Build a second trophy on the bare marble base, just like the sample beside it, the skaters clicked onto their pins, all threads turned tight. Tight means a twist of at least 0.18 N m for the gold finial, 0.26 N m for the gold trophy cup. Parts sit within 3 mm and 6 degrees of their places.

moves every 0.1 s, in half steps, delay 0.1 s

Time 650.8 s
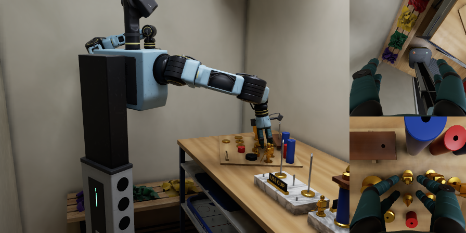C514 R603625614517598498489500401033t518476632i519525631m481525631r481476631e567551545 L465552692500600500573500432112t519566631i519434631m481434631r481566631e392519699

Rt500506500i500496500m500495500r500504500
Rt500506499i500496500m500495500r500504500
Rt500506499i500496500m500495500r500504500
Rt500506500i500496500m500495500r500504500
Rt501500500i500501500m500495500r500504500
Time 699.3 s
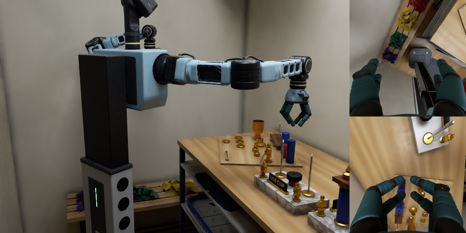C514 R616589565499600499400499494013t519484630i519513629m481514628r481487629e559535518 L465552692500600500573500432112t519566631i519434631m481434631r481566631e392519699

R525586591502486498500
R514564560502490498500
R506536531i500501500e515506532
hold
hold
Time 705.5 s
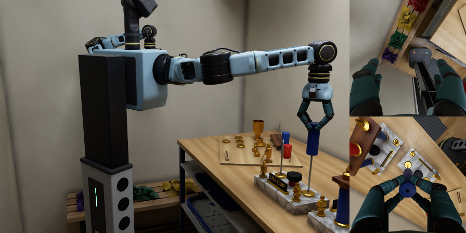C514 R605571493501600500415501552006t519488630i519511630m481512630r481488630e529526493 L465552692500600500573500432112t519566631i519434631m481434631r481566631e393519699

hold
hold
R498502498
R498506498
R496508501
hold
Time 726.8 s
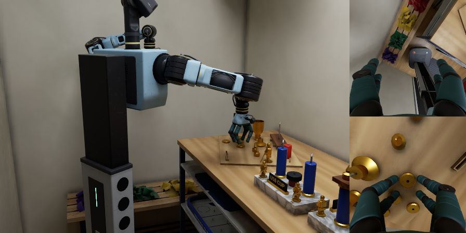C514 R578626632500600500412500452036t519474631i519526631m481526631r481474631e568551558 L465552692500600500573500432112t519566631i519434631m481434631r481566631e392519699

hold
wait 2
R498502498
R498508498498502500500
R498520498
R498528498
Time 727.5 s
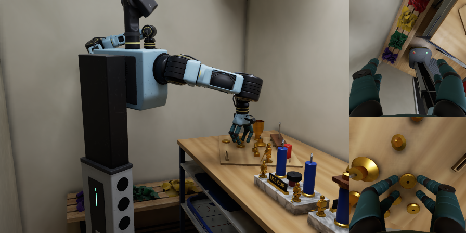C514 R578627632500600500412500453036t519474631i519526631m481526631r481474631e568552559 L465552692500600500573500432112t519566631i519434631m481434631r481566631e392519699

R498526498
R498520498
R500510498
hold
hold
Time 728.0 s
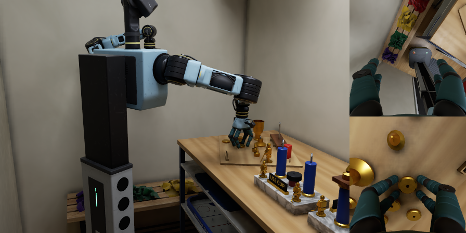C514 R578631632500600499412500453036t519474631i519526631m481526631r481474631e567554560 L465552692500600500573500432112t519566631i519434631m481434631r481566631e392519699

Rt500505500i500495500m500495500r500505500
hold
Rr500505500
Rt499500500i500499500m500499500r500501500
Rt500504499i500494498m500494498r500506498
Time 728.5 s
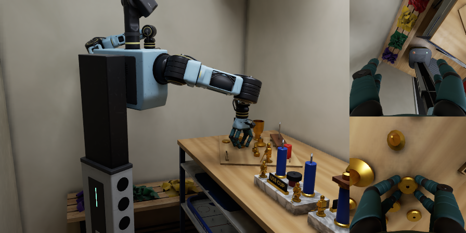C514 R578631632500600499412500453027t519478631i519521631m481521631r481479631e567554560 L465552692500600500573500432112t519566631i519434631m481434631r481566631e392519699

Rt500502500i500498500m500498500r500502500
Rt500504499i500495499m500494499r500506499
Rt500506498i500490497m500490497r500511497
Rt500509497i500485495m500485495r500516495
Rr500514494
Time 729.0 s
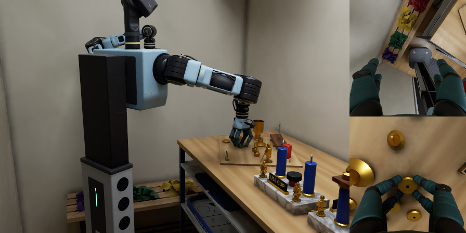C514 R578631632500600499412500453020t519482630i519518630m481517630r481482631e567554560 L465552692500600500573500432112t519566631i519434631m481434631r481566631e392519699

Rm500489496
Rt500505498i500490496m500491496r500511495
Rt499504499i500491497m500492497r500510496
Rt499503499i500492497m500493497r500509497
Rt499504499i500491497r500510497
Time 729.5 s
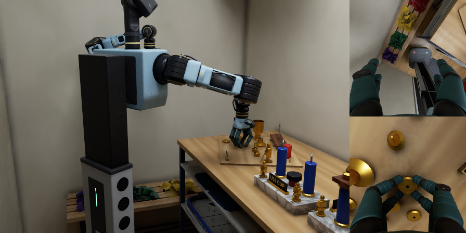C514 R578631632500600499412500453018t519483630i519517630m481516630r481483630e567554560 L465552692500600500573500432112t519566631i519434631m481434631r481566631e392519699

R498492498i500490496m500491497r500511496
R498478498t500505498
R499450496r500512496
R502420489500502500500
R504398471500508500500t500506498i500489495m500490496r500513495
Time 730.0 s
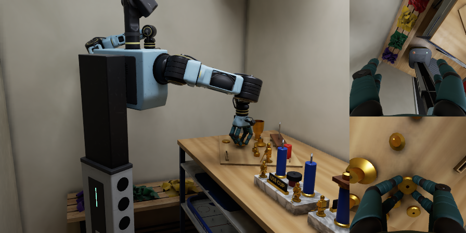C514 R578625632500600500412500453018t519483629i519517630m481516630r481483630e568551558 L465552692500600500573500432112t519566631i519434631m481434631r481566631e392519699

R509386445500514500500i500488495m500489496
R515382413500524500500r500513495
R521378383500532500500
R527378360498540502500
R528380345498544502500
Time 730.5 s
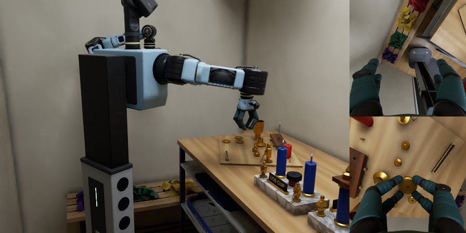C514 R581603617501600500406501466017t519483629i519517630m481516630r481483630e569543544 L465552692500600500573500432112t519566631i519434631m481434631r481566631e392519699

R530390339498546502500
R528408337498546502500
R530436337498546500500
R530464337498546500500
R530484337498546500500e420482406
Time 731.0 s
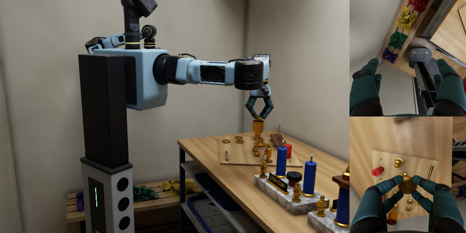C514 R588583581501600501400501501017t519483629i519517630m481516630r481483630e554533512 L465552692500600500573500432112t519566631i519434631m481434631r481566631e392519699

R530494337498548502500e416488417
R530498337498548502500
R530500337498548500500
R530500337498546500500
R530500335498546500500e435490462
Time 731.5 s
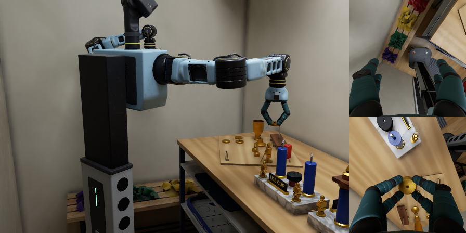C514 R595583548500600501406499534017t519483629i519517630m481516630r481483630e537530497 L465552692500600500573500432112t519566631i519434631m481434631r481566631e392519699

R530498335498546500500e445496470
R530500335498548500500e457500478
R528500337498548500500
R528500337496546499500
R526500348496544499500
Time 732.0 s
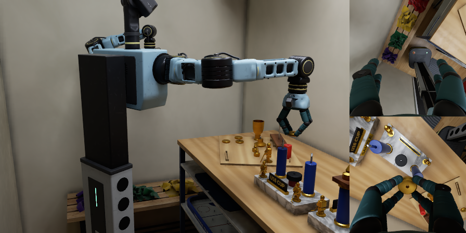C514 R600583518499600501420498560017t519483629i519517630m481516630r481483630e529529493 L465552692500600500573500432112t519566631i519434631m481434631r481566631e392519699

R523500365496538499500
R519506392498530498500m501489496r501514494
R513516424498522498500e507508503
R507518454498514498500
R501514477
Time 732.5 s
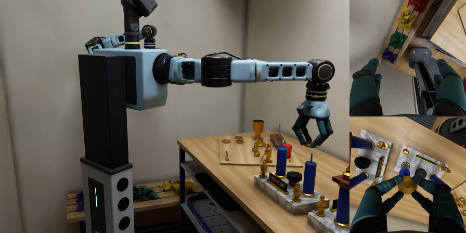C514 R605585494499600500437499578017t519483629i519517630m481516630r481483630e529529493 L465552692500600500573500432112t519566631i519434631m481434631r481566631e392519699

hold
hold
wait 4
R496496501
hold
hold
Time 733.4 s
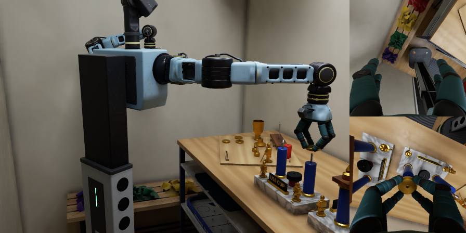C514 R605586492499600500438500578017t519483629i519517630m481516630r481483630e529530493 L465552692500600500573500432112t519566631i519434631m481434631r481566631e392518699

R496498501
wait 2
R496504501t499505499i501487495m501489496r501514494
R496508501
R496516501500500502500
R496518499i501488496m501489497r501513495
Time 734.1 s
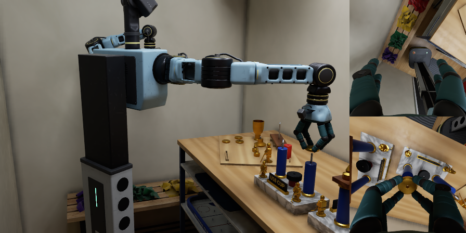C514 R605587493499600500438500578012t519485629i519513628m481513629r481488628e529530493 L465552692500600500573500432112t519566631i519434631m481434631r481566631e392518699

R496520499t500507498i500491497m500491497r500509497
R496516499t500494502i500512505m500511504r500487505
R494514499t500492503m500514505r500484506
Rt500492503m500516505r500484505
Rt500497501m500508502r500493502
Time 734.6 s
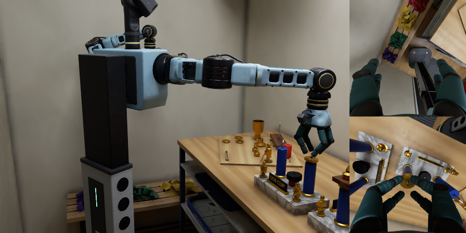C514 R605591493498600500438499578020t518480631i519516630m481518631r481480631e529530493 L465552692500600500573500432112t519566631i519434631m481434631r481566631e392519699

R496498501m500501500r500500501
R498496500t500501499r500503499
R496484503t500501500
R496470509500498500500
R490458529500490500500
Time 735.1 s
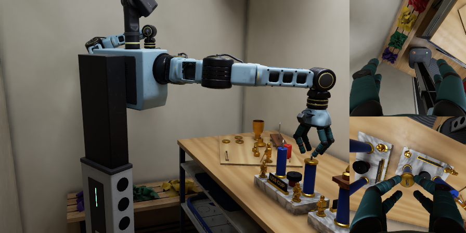C514 R605589493498600500438499578022t519481631i519519631m481520631r481481631e529530493 L466552692500600500573500432112t519566631i519434631m481434631r481566631e392518699

R482454551500484500500t500495500i500505500m500504500r500495500
R472464583500474500500t500493500i500507500m500506500r500493500
R463480610500464500500m500506500e487498495
R458492633500458500500e491506496
R452498646502454500500
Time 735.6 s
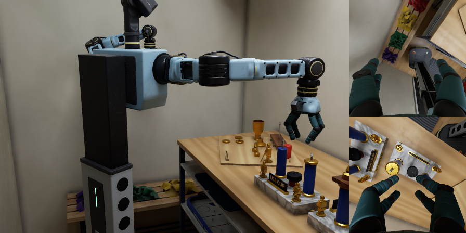C514 R600583510499600499424500565035t519474631i519525631m481525631r481474631e526528492 L465552692500600500573500432112t519566631i519434631m481434631r481566631e392519699

R445498652502452500500
R439500653502450502500
R435500652502450502500e527506511
R431500653502450502500
R429498651502450502500
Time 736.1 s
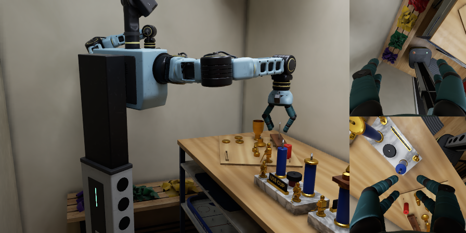C514 R589583541500600498406500535036t519474631i519526631m481526631r481474631e530529493 L465552692500600500573500432112t519566631i519434631m481434631r481566631e392518699

R427498652502450502500
R427500652504450501500
R427500652504450501500
R429500651502450502500
R433500652502450502500
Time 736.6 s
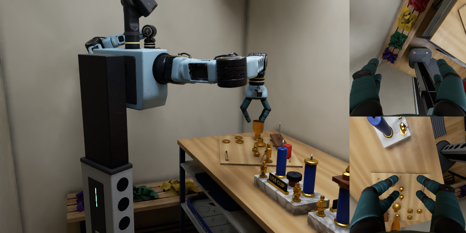C514 R575583573500600498400500500036t519474631i519526631m481526631r481474631e545530503 L465552692500600500573500432112t519566631i519434631m481434631r481566631e392518699

R439508653502450502500
R446520654502450502500
R452546657502450502500e586534644
R461572659504450499500e571536649
R470596661504450499500
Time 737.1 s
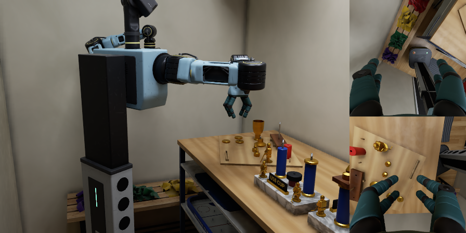C514 R564589605500600498406499466036t519474631i519526631m481526631r481474631e565537529 L465552692500600500573500432112t519566631i519434631m481434631r481566631e392518699

R480610661504450499500
R488618662502450500500
R494620660504450499500
R497618647504456499500
R501612626504462499500
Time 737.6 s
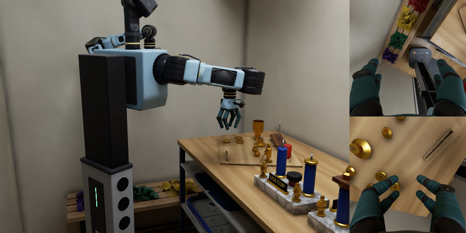C514 R563613638499600498424498436036t519474631i519526631m481526631r481474631e569548563 L465552692500600500573500432112t519566631i519434631m481434631r481566631e392519699

R501590594504472497500
R503566563504480497500
R501536535
R501518514
hold
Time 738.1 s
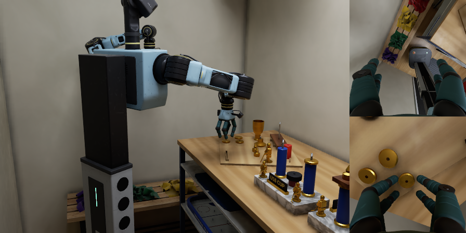C514 R563626651500600499433499426036t519474631i519526631m481526631r481474631e564554577 L465552692500600500573500432112t519566631i519434631m481434631r481566631e392519699

hold
hold
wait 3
R501500496
hold
hold
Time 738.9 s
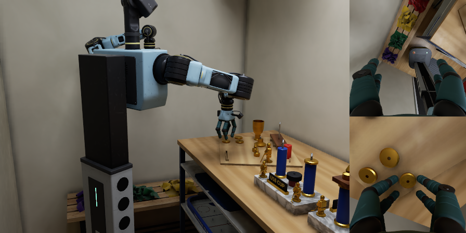C514 R563626651500600500433500426036t519474631i519526631m481526631r481474631e564554577 L465552692500600500573500432112t519566631i519434631m481434631r481566631e392519699

hold
R500504498502498500500
R500510498
R500520498
R500526498
R500526498
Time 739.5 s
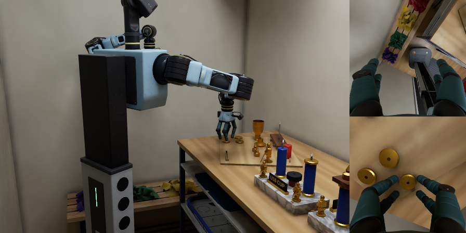C514 R563628651500600500434500425036t519474631i519526631m481526631r481474631e564555577 L465552692500600500573500432112t519566631i519434631m481434631r481566631e392519699

R500520498
hold
R498504498
hold
Rt500506500i500495500m500495500r500505500
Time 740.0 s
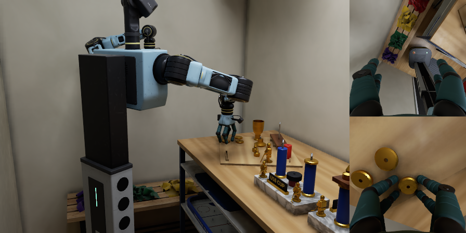C514 R563632651500600500434500425036t519474631i519526631m481526631r481474631e563556577 L465552692500600500573500432112t519566631i519434631m481434631r481566631e392519699

hold
Ri500495500m500495500
Rt500501500i500498500m500499500r500502500
Rt500505498i500493498m500493498r500507498
Rt500509497i500487496m500487496r500513496
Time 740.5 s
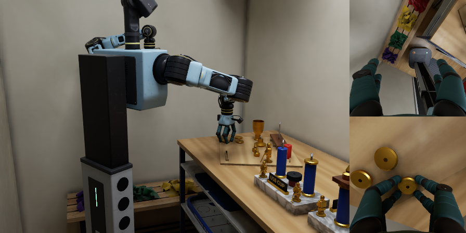C514 R563632651500600500434500425025t519480631i519521631m481521631r481479631e563556577 L465552692500600500573500432112t519566631i519434631m481434631r481566631e392519699

Rt500512496i500483494m500483494r500517494
Rm500486495r500513495
Rt500508497i500488495r500511496
Rt499506498i500491497m500490497r500508497
Rt499505498i500493497m500492497r500506498
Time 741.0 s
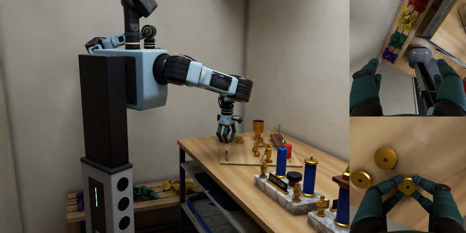C514 R563632651500600500434500425017t519484630i519517630m481517630r481483629e563556577 L465552692500600500573500432112t519566631i519434631m481434631r481566631e392519699

Rt499504499i500494498m500494498r500505499
Rt499503499
R500490498t500504499i500493498m500493498
R500476498r500507498
R501452494
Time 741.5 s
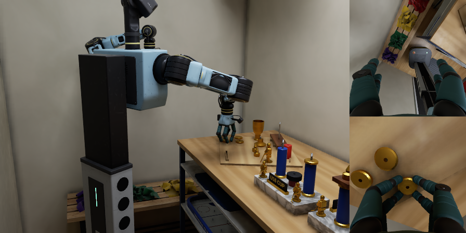C514 R563631651500600500434500425018t519483630i519517630m481517630r481483630e563556577 L465552692500600500573500432112t519566631i519434631m481434631r481566631e392519699

R502424487500502500500
R506408470500506500500t499504499i500494498m500494498r500506498
R512408449500512500500i500495498m500495498r500505498
R520420416500520500500t499503499
R528436386498528502500i500496499m500496499r500504499
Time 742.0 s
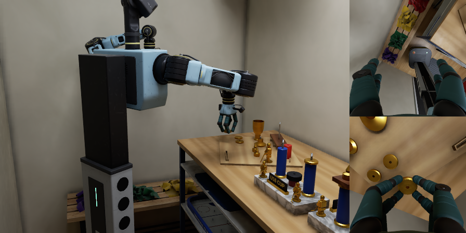C514 R565614645501600501430501429018t519483630i519517630m481517630r481483630e568549568 L465552692500600500573500432112t519566631i519434631m481434631r481566631e392519699

R533448363498534502500
R539454349498536502500t499504499i500495499m500494499r500505499
R539456341498538500500i500494498m500493498r500506498
R539458339498540500500
R539458339498540500500t500503499i501495498m501495498r501504498
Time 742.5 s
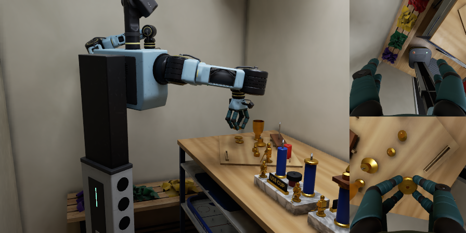C514 R573604615501600501414501449018t519483630i519517630m481517630r481483630e567542538 L465552692500600500573500432112t519566631i519434631m481434631r481566631e392519699

R539458339498540500500i501497499m501496498r501503499
R539456339498538500500t500502499r501502499
R537456339498538502500
R537456339498540502500t499504499i501495498m501494498r501505498
R537456339498540500500t499506498i501491497m501491497r501509497
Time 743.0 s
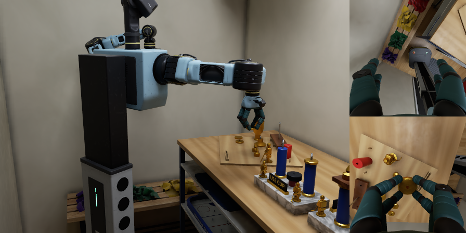C514 R581595582501600501403501474019t519482630i519517630m481517630r481482630e553533510 L465552692500600500573500432112t519566631i519434631m481434631r481566631e392519699

R539456339498540500500t499508497i501489496m501488496r501512496e408474417
R539456339498540500500i501489496r501511496
R539458339498540500500i501489497m501489496r501510497
R537462341498538500500t500506498i501490497m501489496r501509497
R535468352498536500500
